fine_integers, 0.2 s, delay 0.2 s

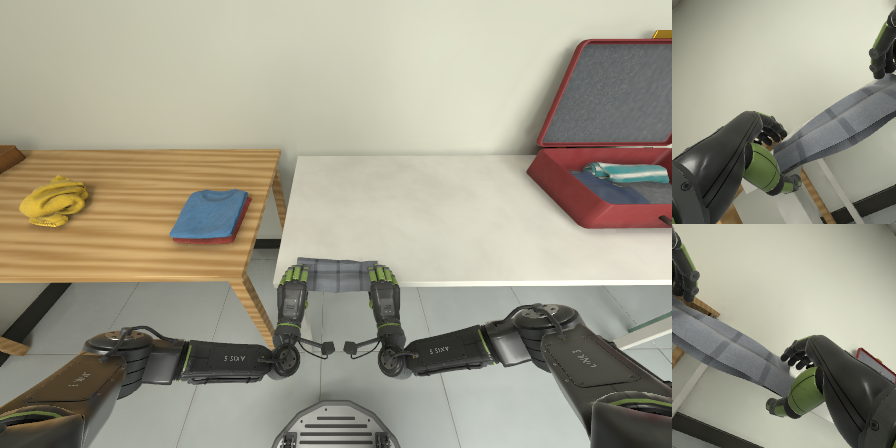R 471 -105 -3, 81 8 -58, 58 0 82, 62, tips 15 8 125, 21 85 126, 4 86 125, -13 86 121, -27 88 109. L 470 91 -2, 81 -7 -58, -58 0 -81, 62, tips 15 -8 124, 21 -85 125, 4 -86 125, -13 -86 121, -27 -88 110. Base. Head 0 46. Camera 103 0 625, 69 0 -72, 0 -100 0
47131,-10546,-319,16353,16978,9266,6219,1495,828,12462,2114,8541,12555,384,8554,12542,-1273,8583,12127,-2723,8815,10935,47030,9149,-215,-16373,16975,-9215,6238,1457,-812,12425,2110,-8543,12534,394,-8555,12542,-1264,-8584,12135,-2739,-8801,10957,0,0,0,7,8009

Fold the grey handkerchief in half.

47487,-10625,765,16671,17266,8981,4760,1502,2010,12364,2113,7885,12455,384,8139,12543,-1271,7921,12128,-2715,8117,10945,47358,9199,886,-16688,17270,-8927,4977,1564,-1818,12425,2108,-7957,12533,395,-8268,12545,-1264,-8173,12135,-2730,-8445,10868,6,6,-1,7,7991
